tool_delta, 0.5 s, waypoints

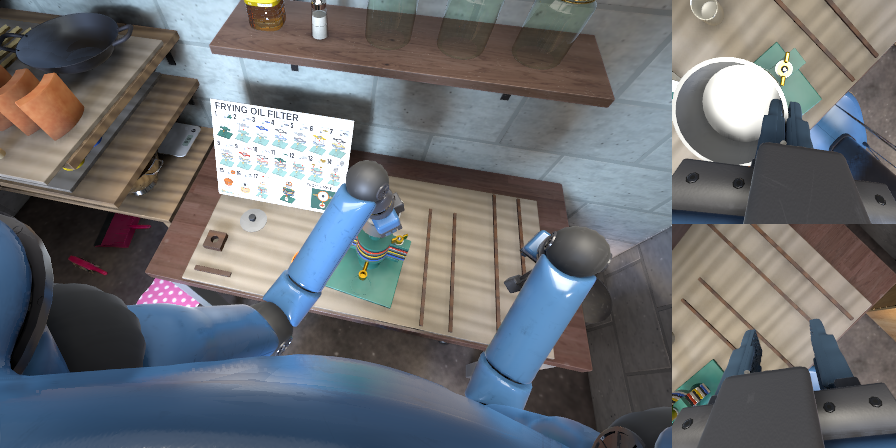R 434 623 264, 36 88 31, 65 0 -76, 50. L 125 658 365, 32 94 11, 34 0 -94, 6. Base. Camera 1734, 0 87 49, 100 0 0

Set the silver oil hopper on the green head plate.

R500500500 L495500512500500500516 B500500500
